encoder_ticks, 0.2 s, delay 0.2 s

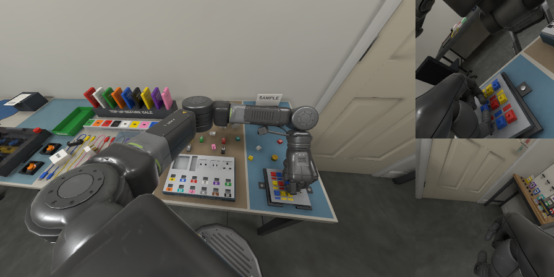R joints 102 107 -89 128 71 -65 37, 360 -458 122, 0 0 -100, 98 -20 0, 10, tips 18 29 107, 18 65 108, 7 43 74, -10 40 66, -21 39 59. L joints 81 16 -83 81 119 -83 -91, 391 -37 24, -7 -14 -99, 86 49 -13, 4, tips 18 -32 107, 19 -59 108, 7 -44 68, -10 -42 60, -21 -40 55. Torso joints 220. Base. Head 37 46. Camera 111 46 501, 47 42 -77, 60 -80 -7
3204,3262,1036,3510,2854,1307,2471,10,18,29,107,18,65,108,7,43,74,-10,40,66,-21,39,59,2965,2231,1105,2971,3400,1100,1017,4,18,-32,107,19,-59,108,7,-44,68,-10,-42,60,-21,-40,55,220,0,0,2048,2472,2569

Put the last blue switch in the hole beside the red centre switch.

3204,3262,1037,3510,2854,1306,2472,11,18,29,107,17,64,108,7,44,74,-10,41,66,-21,39,59,2963,2229,1102,2968,3396,1100,1016,1,18,-34,106,19,-55,106,7,-44,67,-10,-41,60,-21,-40,54,220,0,0,2048,2472,2569
